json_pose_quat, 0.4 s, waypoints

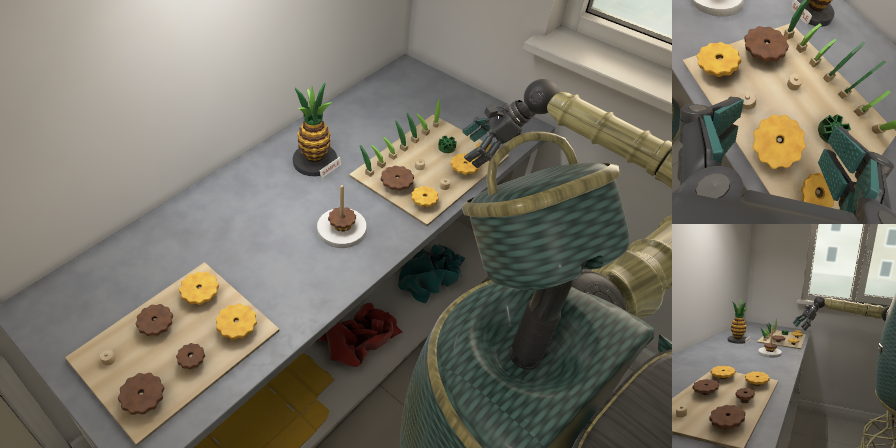R 621 -651 877, 47 44 -76, 68 -73 0, 98. Base. Camera -132 499 1997, 51 -45 -73, -66 -75 -1
{"arm": {"position": [0.621, -0.651, 0.877], "rotation": [0.127, -0.873, -0.345, -0.320], "gripper": 0.098}, "base": [0.000, 0.000, 0.000]}

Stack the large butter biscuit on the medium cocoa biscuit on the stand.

{"arm": {"position": [0.635, -0.639, 0.829], "rotation": [0.128, -0.873, -0.345, -0.320]}}
